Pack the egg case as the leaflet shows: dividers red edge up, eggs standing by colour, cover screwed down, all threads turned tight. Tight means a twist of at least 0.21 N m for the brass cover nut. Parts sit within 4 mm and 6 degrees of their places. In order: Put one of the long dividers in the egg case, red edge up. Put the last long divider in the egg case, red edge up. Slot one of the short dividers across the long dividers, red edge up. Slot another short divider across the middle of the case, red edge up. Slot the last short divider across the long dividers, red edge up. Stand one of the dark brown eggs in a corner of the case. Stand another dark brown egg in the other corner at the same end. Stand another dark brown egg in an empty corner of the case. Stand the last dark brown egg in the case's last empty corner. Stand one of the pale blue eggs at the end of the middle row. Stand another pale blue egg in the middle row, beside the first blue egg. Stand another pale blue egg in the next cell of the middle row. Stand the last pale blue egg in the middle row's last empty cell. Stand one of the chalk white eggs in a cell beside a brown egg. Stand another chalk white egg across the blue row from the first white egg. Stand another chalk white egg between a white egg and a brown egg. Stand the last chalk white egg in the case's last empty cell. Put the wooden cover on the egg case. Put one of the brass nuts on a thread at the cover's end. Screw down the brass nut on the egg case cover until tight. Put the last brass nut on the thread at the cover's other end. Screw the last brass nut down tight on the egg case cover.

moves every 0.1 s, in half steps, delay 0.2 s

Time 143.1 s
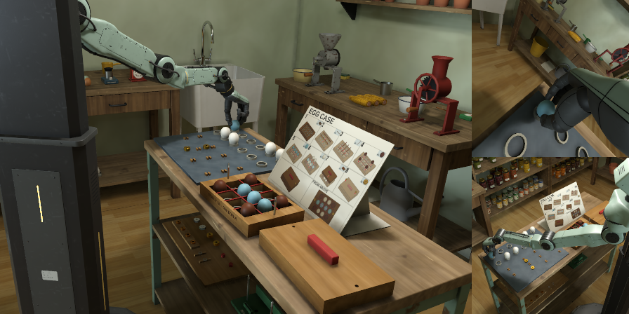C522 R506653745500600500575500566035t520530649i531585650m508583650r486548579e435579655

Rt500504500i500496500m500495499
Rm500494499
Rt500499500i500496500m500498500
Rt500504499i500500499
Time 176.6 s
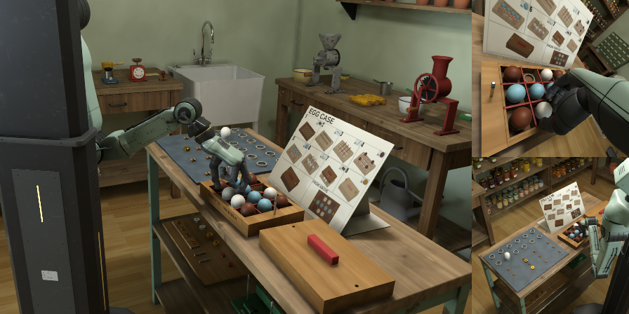C522 R500644567500600500596500473046t519524649i531589650m509589650r486548578e396628583

R498470593
R497488606
R496496608
R495500606500498500500
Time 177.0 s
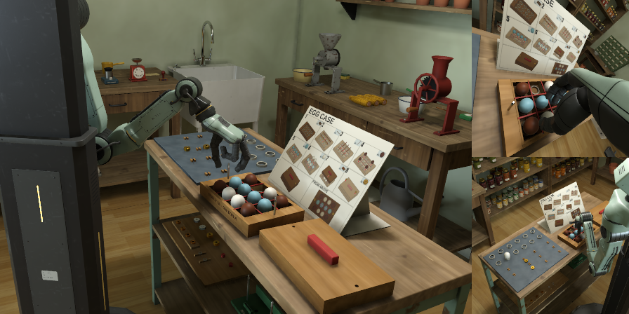C522 R500636583500600500596500473046t520523649i531589650m509589650r486548580e399628587

R495502606
R497500606
R497500606
R497500606503498501500
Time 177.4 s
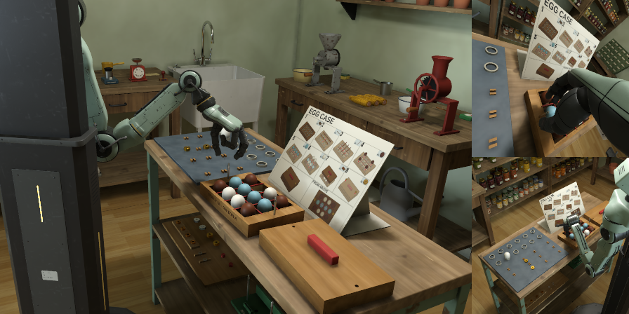C522 R499635607500600499596499473046t520523649i531589650m509589650r486548580e401627592

R497500606
R497500606
R495500606
R495500606
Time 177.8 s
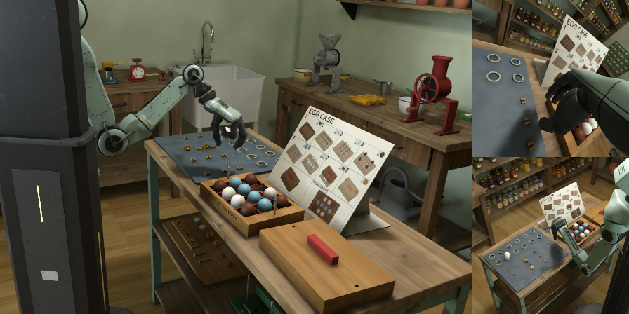C522 R499635630500600499597500474046t520523649i531589650m509589650r486548580e406625601

R497498606502498499500
R497498606
R497500604
R495500604
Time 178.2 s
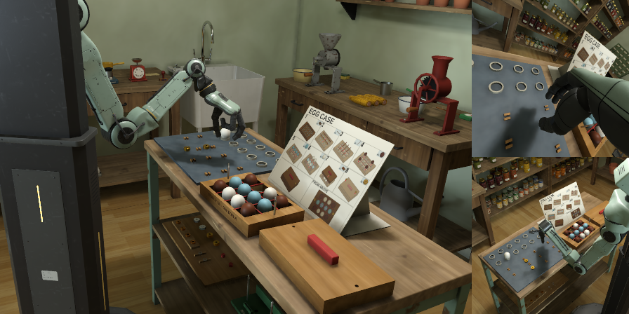C522 R498635654500600500597500475046t520523649i531589650m509589650r486548580e411621612

R495498606500498500500
R495498606
R497500606
R497500606
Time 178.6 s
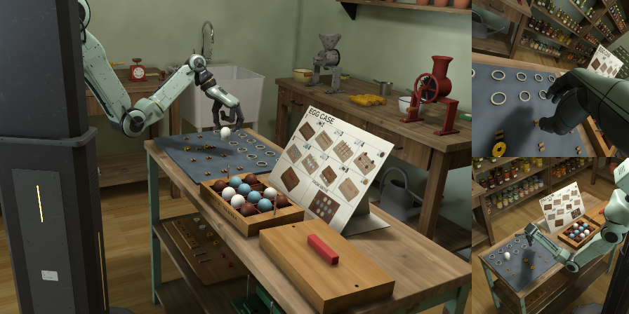C522 R497635678500600499597500475046t520523649i531589650m509589650r486548580e415615626

R497498604
R497500604502498499500
R496504600
R496520581
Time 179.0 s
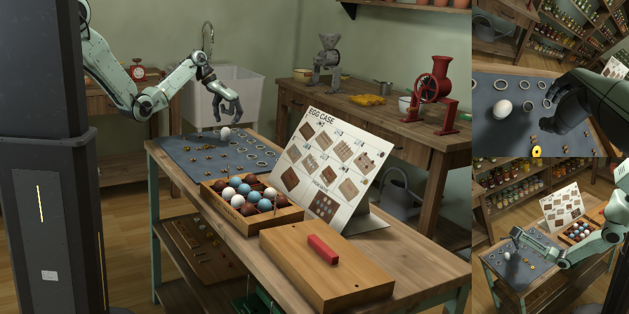C522 R496636704500600499597500476046t520523649i531589650m509589650r486548580e419604641

R499538557
R501542529
R501534510
R500520500
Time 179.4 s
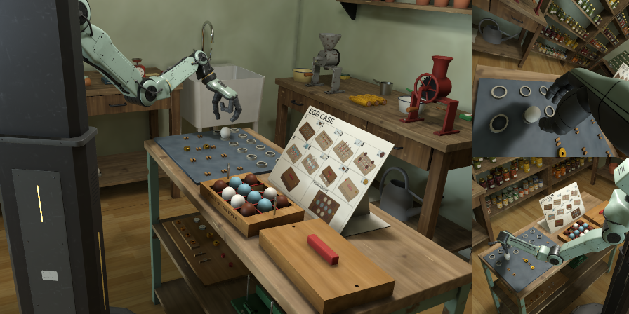C522 R496641717500600499597500476046t520523649i531589650m509589650r486548580e420597649

hold
hold
R500518500t500502500i500499500m500498500
R500534500t500501500i499500500m500499500
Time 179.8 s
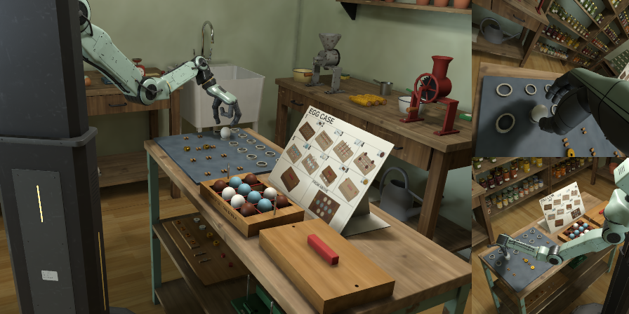C522 R496645718500600499597500476046t520523649i531589650m509589650r486548580e419597649

R499536498t500506499i499498500m500497499r500500499
R500530500t500501500i500499500m500499500r500501500
R500520500t500503500i500496500m500497500
R500508500t500502500i500499500
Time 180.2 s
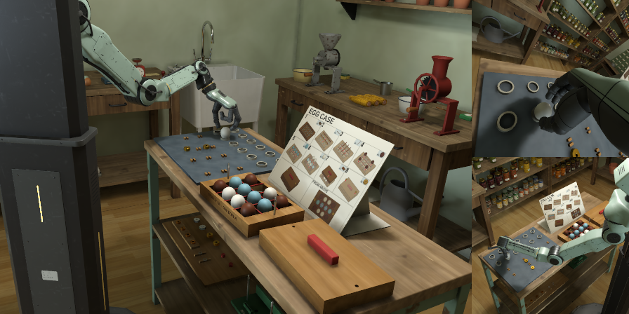C522 R496651718500600499597500476041t520527648i530588650m509586649r486548579e419598648

Rt499500500m500499500
Rt499500500i501500500r500499500
R500500500t500505499i500497499m500497499r500500499
Rt500501500i500499500m500499500r500499500
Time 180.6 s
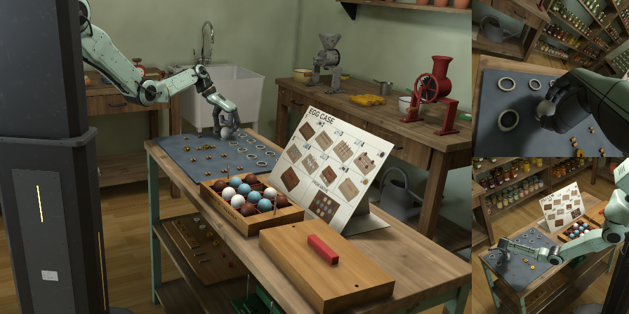C522 R496653718500600500597500476039t519528648i531586650m509585650r486549580e419598648

hold
Rt500504500i500498500m500498500r500500499
Rt501511498i499494499m499495499r500500496
Rt501514497i499493499m499493498
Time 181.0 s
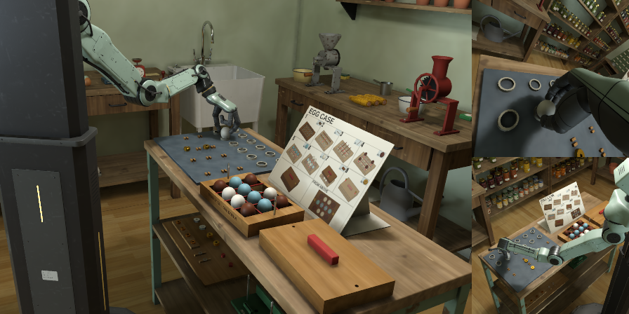C522 R496653718500600500597500476035t519530648i531584650m509583650r486548579e419598648

R500496500r500500496
R500474500t501512497i500493499m500493498r500500497
R499448498r500500497
R503426484t501512497i499492498r500501497
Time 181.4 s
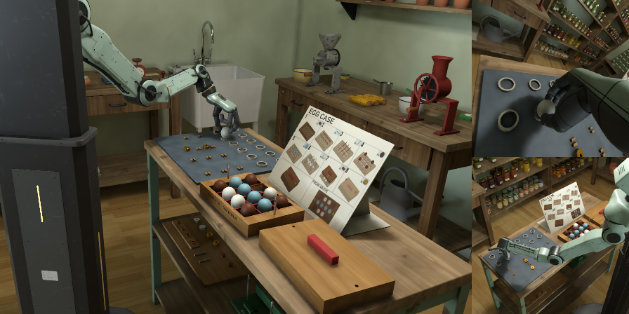C522 R496651718500600499597500476030t520533648i530583650m508581649r486548574e419598648

R508418464t501513497m500493498r500501497
R515440435
R521470407r500501497
R524492394
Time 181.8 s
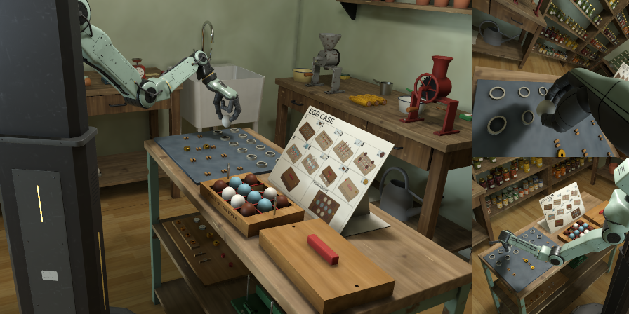C522 R498636710501600500597499476029t520533648i530582650m508580649r486549571e420601644

R525498392
R523502392500502500500t500514497r500501498
R523502392
R523502392
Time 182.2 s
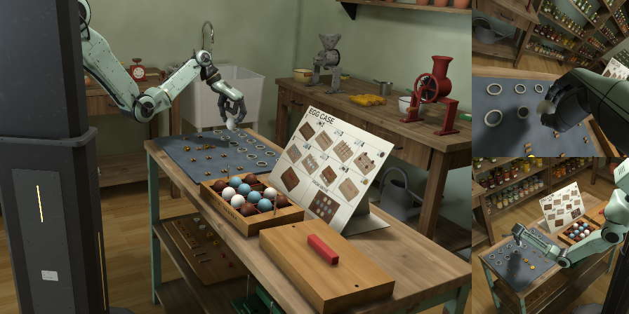C522 R503634686501600501597500476029t520533648i530582650m508580649r486550568e419611630

R524500394
R524500394498502501500
R524500394
R522500395
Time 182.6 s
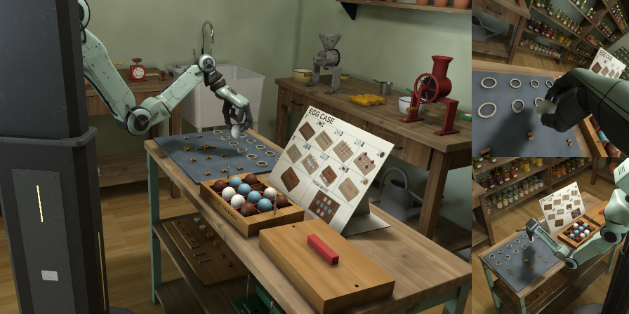C522 R508635663500600501597500475029t519533648i530582650m508580649r486551567e418617617

R522500395
R524500394
R524500394
R524500394498502501500
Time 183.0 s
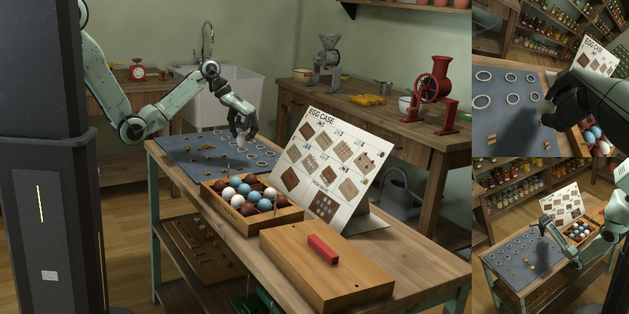C522 R513635639500600501597500475029t519533648i530582650m508580649r486551567e417620606

R524498394
R522500395
R524500394499502498500
R524498394
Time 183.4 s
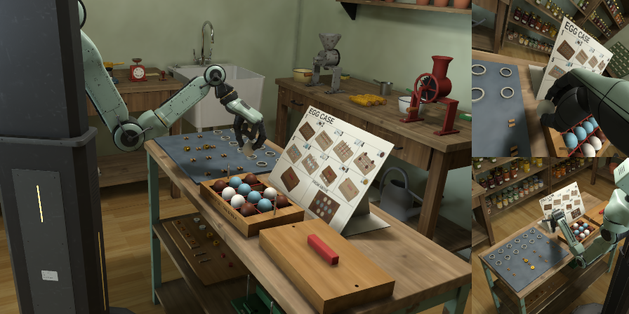C522 R518635615500600500597500474029t519533648i530582650m508580649r486551567e417622597

R522498395
R524500396
R522504401
R516520424
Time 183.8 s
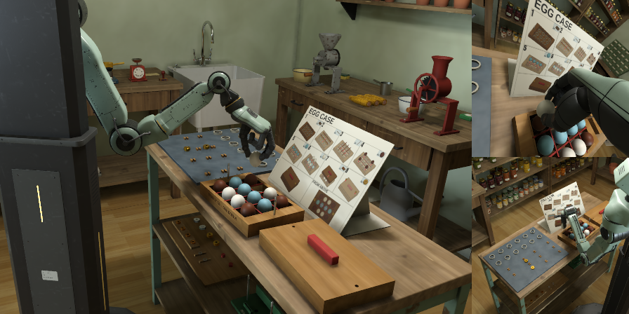C522 R523635592500600501596500474029t519533648i530582650m508580649r486551567e419622589

R510536451
R504542478498502501500
R500534494
R499518503
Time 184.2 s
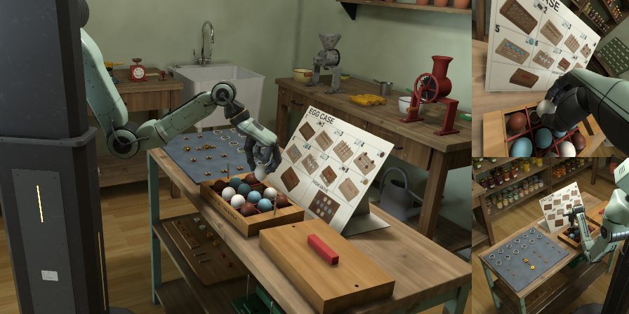C522 R526642579499600500596501473029t519533648i530582650m508580649r486551567e419622585

R499506503
hold
hold
R500516500
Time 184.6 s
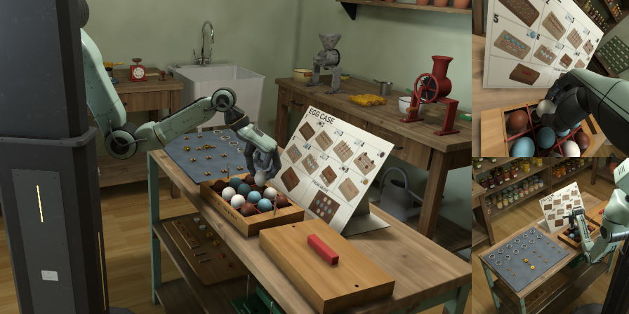C522 R526644580500600500596500473029t519533648i530582649m508580649r486551567e417622585

R499534498
R499538498
R500530500t501510498i500495499m500495499r500501500
R500520500t500503500i500498500m500498500r500501500
